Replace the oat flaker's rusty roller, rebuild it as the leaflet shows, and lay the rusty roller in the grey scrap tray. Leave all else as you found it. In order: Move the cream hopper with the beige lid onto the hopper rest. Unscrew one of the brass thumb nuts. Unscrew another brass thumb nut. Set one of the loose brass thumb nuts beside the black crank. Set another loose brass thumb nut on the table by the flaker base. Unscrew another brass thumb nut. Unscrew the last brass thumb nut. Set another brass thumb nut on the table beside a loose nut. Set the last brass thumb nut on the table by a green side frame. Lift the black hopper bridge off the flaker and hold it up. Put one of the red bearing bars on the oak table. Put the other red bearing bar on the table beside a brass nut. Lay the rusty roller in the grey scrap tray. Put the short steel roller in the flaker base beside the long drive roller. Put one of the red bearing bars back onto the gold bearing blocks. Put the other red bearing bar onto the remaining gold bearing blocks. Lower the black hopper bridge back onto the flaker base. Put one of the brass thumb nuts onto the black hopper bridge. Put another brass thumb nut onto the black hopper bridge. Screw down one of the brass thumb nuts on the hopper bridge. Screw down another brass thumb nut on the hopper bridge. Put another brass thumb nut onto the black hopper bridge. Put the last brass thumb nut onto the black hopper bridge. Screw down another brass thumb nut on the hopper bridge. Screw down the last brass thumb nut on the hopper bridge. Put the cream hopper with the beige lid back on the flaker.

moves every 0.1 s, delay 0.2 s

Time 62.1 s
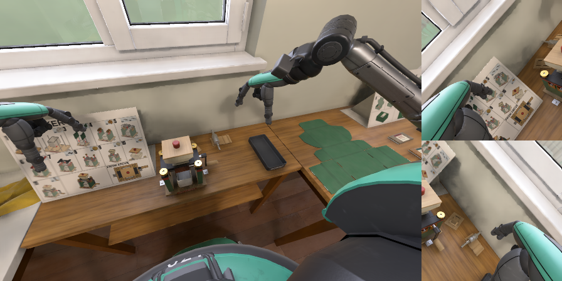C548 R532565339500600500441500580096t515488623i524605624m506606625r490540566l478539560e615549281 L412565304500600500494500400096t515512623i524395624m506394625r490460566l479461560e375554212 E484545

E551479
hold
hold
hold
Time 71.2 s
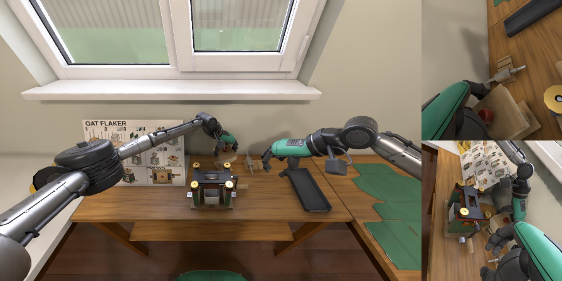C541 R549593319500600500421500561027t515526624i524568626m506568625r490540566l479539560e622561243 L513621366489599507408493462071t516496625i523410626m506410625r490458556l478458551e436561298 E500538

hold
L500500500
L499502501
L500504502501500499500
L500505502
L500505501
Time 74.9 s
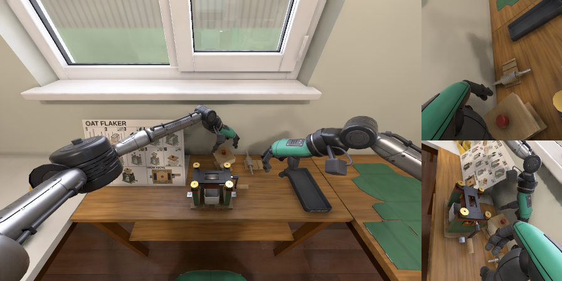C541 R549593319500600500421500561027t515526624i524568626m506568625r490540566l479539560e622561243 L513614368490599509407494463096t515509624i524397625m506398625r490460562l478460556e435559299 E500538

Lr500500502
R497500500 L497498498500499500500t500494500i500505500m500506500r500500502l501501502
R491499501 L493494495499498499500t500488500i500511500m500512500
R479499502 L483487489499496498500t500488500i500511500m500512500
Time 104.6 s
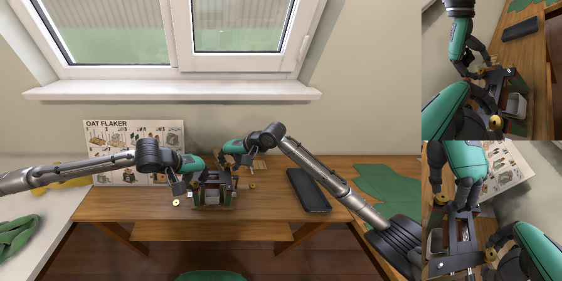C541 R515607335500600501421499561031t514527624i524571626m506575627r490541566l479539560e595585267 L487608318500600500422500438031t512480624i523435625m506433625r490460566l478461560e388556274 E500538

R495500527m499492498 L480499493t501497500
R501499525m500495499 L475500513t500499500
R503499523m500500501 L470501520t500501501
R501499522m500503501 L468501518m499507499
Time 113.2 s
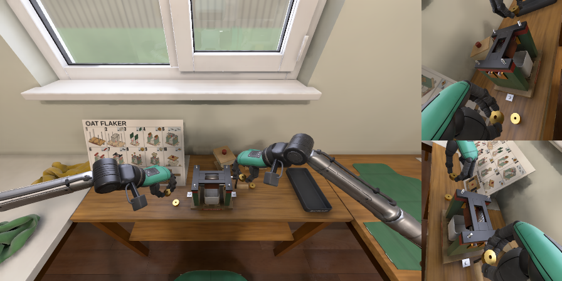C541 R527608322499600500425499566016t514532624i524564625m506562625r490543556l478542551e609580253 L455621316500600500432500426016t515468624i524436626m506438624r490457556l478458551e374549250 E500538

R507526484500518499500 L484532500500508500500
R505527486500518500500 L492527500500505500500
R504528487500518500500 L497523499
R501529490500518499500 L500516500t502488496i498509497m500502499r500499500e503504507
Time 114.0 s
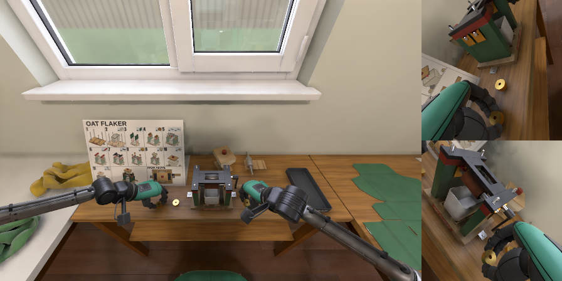C541 R532631311500600500469500595016t514532624i524564625m506562625r490543556l478542551e607587235 L444643316500600500422500438017t515470624i523437625m506439624r490457556l478458551e375552251 E500538

R496522501500506499500
R499516501
R500508500t504519494 Lt503481494
L500504500
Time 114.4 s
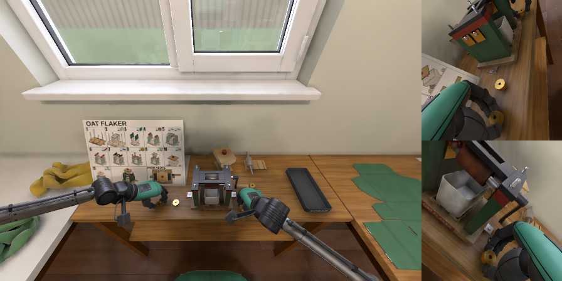C541 R530641311500600500487500599016t514532624i524564625m506562625r490543556l478542551e599595231 L444643316500600500422500438016t515469624i524437625m506439624r490457556l478458551e375552250 E500538

R500502500
hold
Rt502510497i499495498m500496498 Lt501490497i499506498m500502499
R500501500t499500500i500500501m500499500 L500503500t499500500i500501500m500500501
Rt500499500i500501500m500501500 Lt500501500i500499500m500499500
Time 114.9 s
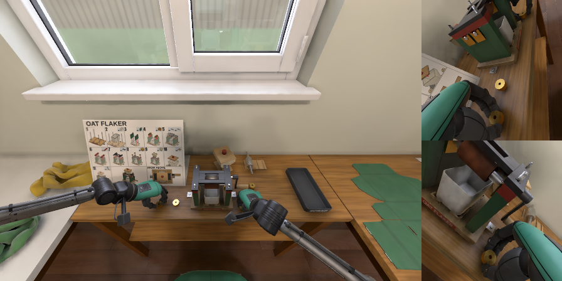C541 R530643311500600500487500599016t515532624i524564625m506562625r490543556l478542551e599595231 L444643316500600500422500438016t515469624i524437625m506439624r490457556l478458551e375552251 E500538

R500500500t500498500i500501500m500501500 L500502500t500501500i500498500m500498500
R500494500t500499500i500503500m500502500 L500494499t501502500i500498500m500497500
R500483500t500498500i500503500m500503500 L500482499t501502500i500497500m500497500
R502471501500496500500t500491500i500508500m500508500r500500503l501498502 L503470501500497500500t500508500i500492500m500491500r500502503l500501503
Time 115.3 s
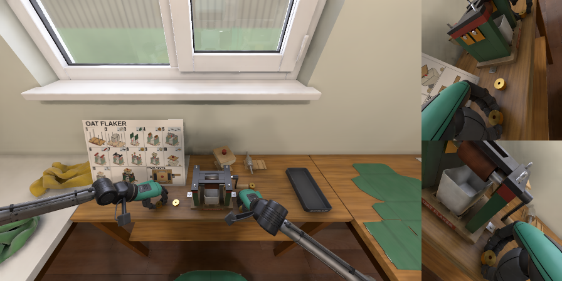C541 R530643311500600500487500599020t514530624i524565625m506564625r490543556l478542551e599595231 L444643316500600500422500438020t514471624i525435625m506438624r490457556l478458551e375552250 E500538

R505464502500488500500t501492500i500506500r500499504l500499503 L509464502500491500500t500513500i499487500m500486500r500501503
R510461504500483500500i499504500r500498507l501498505 L518462504501486500500t500517500i499483500m500482501r500502506l501502506
R513460506499481500500m500502500l500499504 L527461506501483499500t500515500i499486500m500484501r500501504l501501503
R516459508499480500500r500500504 L534461507500482499500i500491500
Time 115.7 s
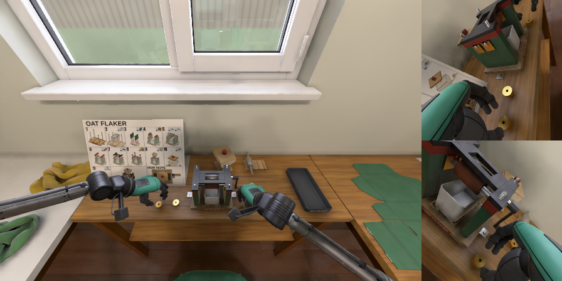C541 R531632311500600500480500598034t514523624i524572625m506571625r490542558l478541553e603592233 L446633316500600500426500433035t515478624i524427625m506429625r490458558l478459553e374549248 E500538

R518459509500480501500r500500502l500500502 L537463508500482500500r500500502l501501503
R519460508500480501500r500500502 L539466509501482500500r500500502
R520461508499480501500r500500502l501500502 L541468509501481500500r500500502e522514542
R520461509499480501500r500500502 L543470509501481500500r500500502l500500502e529513548
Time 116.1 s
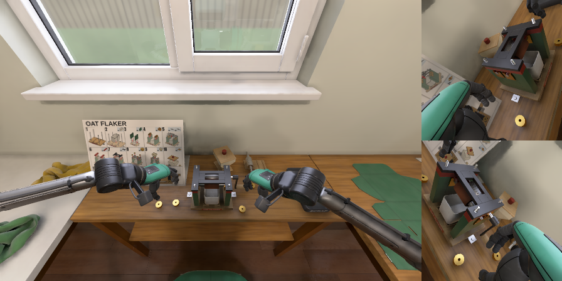C541 R537616314501600500453500588037t515521624i524573625m506572625r490541564l478540557e614578239 L459617319500600501445501417065t515493624i524413625m506413626r490459562l479460556e376551253 E500538

R521461510500480501500 L544472509500482500500
R519466509500483501500 L546475510500482500500
R514475506500487501500 L548480509501482500500r500501501
R509485504500492501500l500499501 L545490509501482500500
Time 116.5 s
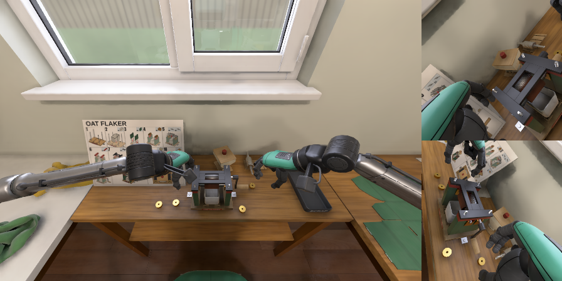C541 R545600317501600500429500571037t515521624i523573625m506573625r490541566l479540559e622563241 L477604323500600502470502405066t515494624i524413625m506413625r490459565l479461560e388557272 E500538

L539505507501483500500e551511530
R501498500 L527514505501487500500
L512516502
L502512500
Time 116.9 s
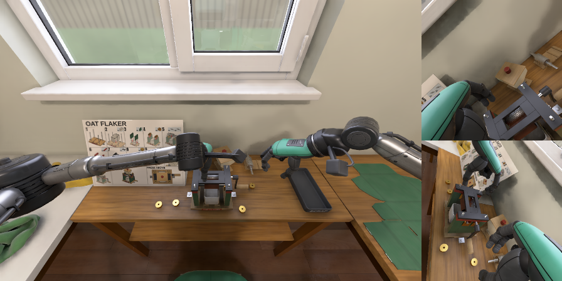C541 R549593319499600500421499561037t515521624i523573625m506573625r490541566l478539560e622560242 L497601327500600503498503400066t515494624i524413625m506413625r490460566l479461560e413563291 E500538

hold
hold
hold
hold
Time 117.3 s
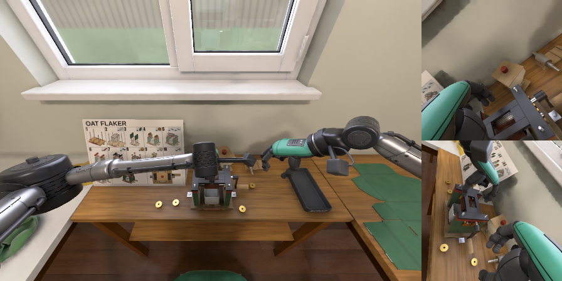C541 R549592319500600500421499561037t515521624i523573625m506573625r490541566l478539560e623560242 L499605328500600504501504400066t515494624i524413625m506413625r490460566l479461560e414565291 E500538

hold
L499507500
L499515499
L499519499
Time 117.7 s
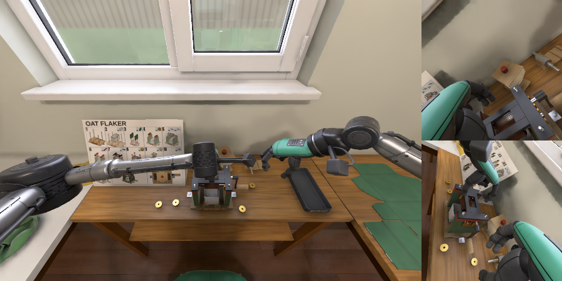C541 R549592319499600500421499561037t515521624i523573625m506573625r490541566l478539560e623560242 L498605328500600504501504400066t515494624i524413625m506413625r490460566l479461560e414565290 E500538

L500517500
L500510500
hold
hold
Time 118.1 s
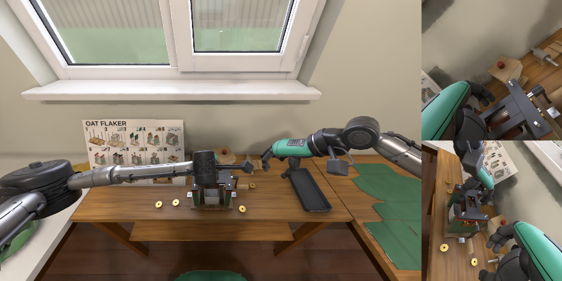C541 R549592319499600500421499561037t515521624i523573625m506573625r490541566l478539560e623560242 L498611328500600504501504400066t515494624i524413625m506413625r490460566l479461560e414567289 E500538

L500500500
Lt500496500i500503500m500503500
Lt500494500i500505500m500505500
Lm500505500
Lt500495500i500505500m500505500
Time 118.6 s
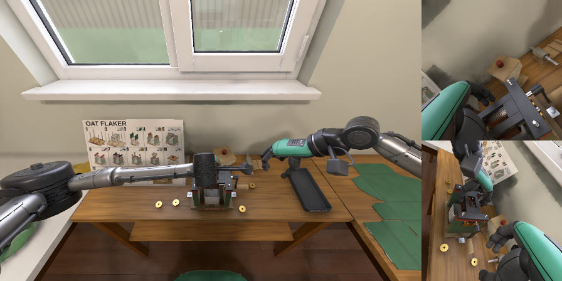C541 R549592319499600500421499561037t515521624i523573625m506573625r490541566l478539560e623560242 L498612328500600504501504400065t515493624i524413625m506413626r490460566l479461560e414568289 E500538

Lt500496500i500505500m500505500
Lt500496500i500505500m500505500
Lt500501500i500501500m500501500
Lt501491500i499504500m500504499r500500499l500500499
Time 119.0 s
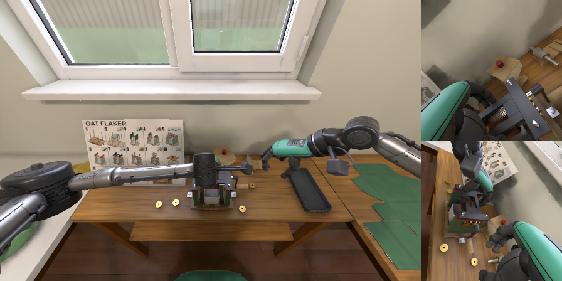C541 R549592319499600500421499561037t515521624i523573625m506573625r490541566l478539560e623560242 L498612328500600504501504400052t515487624i524419625m506419626r490460566l479461560e414568289 E500538

Lt501481498i499508499m500508498r500500497l501500497
Lt502474495i499512498m500512497
Lr500500497
L500498500t502475495i499514498m500514497r500500497l501500497
L500496500
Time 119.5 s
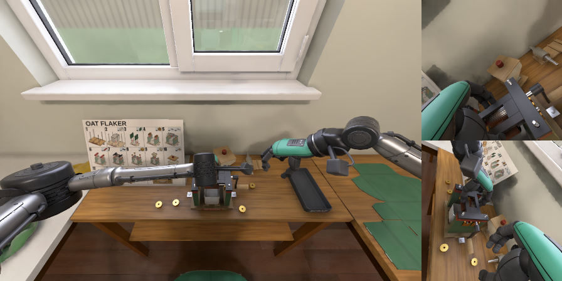C541 R549592319499600500421499561037t515521624i523573625m506573625r490541566l478539560e623560242 L498612328500600504501504400048t515484624i524421625m506421625r490460563l479461557e414568289 E500538

L500494500r500500497
L500493500i499513498r500500497l500500498
L500492500
L500492500e500494503
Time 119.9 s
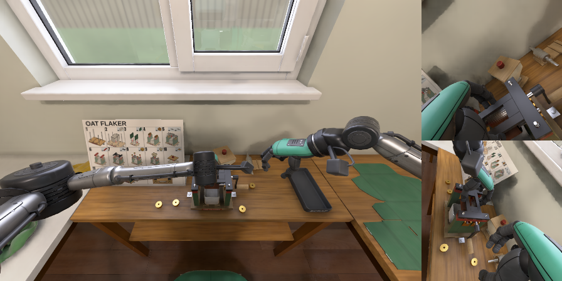C541 R549592319499600500421499561037t515521624i523573625m506573625r490541566l478539560e623560242 L498611328500600504501504400048t515485625i524421625m507421625r490460560l480461555e414567289 E500538

L499491500r500499498l500499498
L499490500
L500488500
L500487500r499499499l500499499
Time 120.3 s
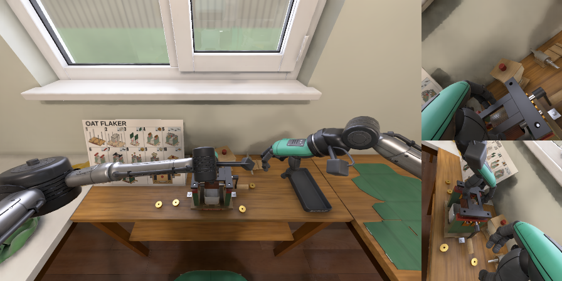C541 R549592319499600500421499561037t515521624i523573625m506573625r490541566l478539560e623560242 L498607328500600504501504400048t515485625i524421625m507421625r491460558l479460552e414565290 E500538

L500486500
L500488500
L500493499r500498499l500499500
L500497499
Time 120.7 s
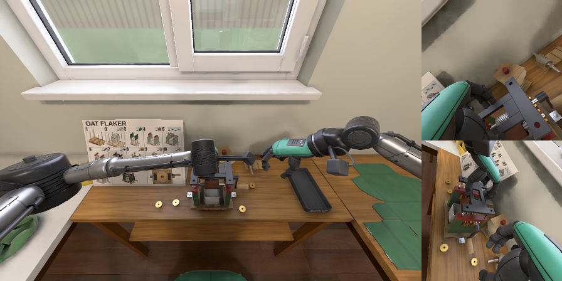C541 R549592319499600500421499561037t515521624i523573625m506573625r490541566l478539560e623560242 L498602328500600504501504400048t515485625i524421625m507421625r490459556l479459551e414564291 E500538

L500499500
hold
R498500500500499500500 L500499500
R492500502500496499500 L498493500
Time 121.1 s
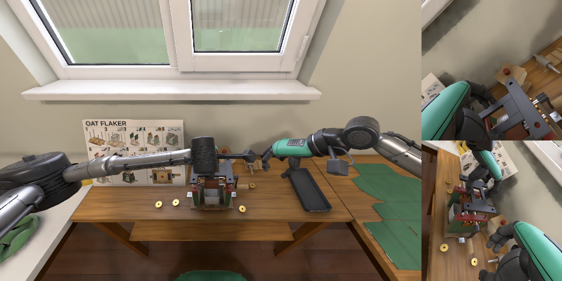C541 R549592319499600500421499561037t515521624i523573625m506573625r490541566l478539560e623560242 L498601328500600504501504400048t515485625i524421625m507421625r490457556l478458551e414563291 E500538

R484500504500492500500 L494487499t502476495i499512498m499512497
R473501507500487500500 L480484498
R465502509500482500500 L465485496499500500500e468488486
R459502510500480500500 L454493495e457488477
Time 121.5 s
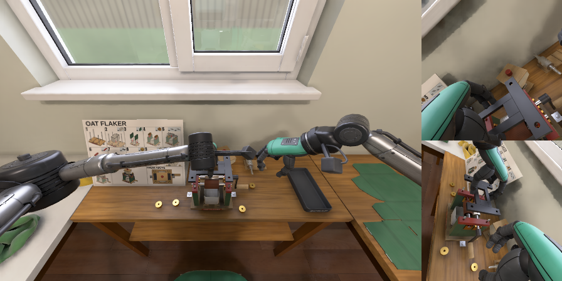C541 R545593320500600500416500554037t515521624i523573625m506573625r490541566l478539560e620564246 L496597327500600504501504400048t515485625i524421625m506421625r490457556l478458551e413562291 E500538

R458504510500480500500 L449502494t501477495
R460506509500480500500 L448511493
R462508509500480500500 L449514494
R466516508500480501500 L450518494i499511498
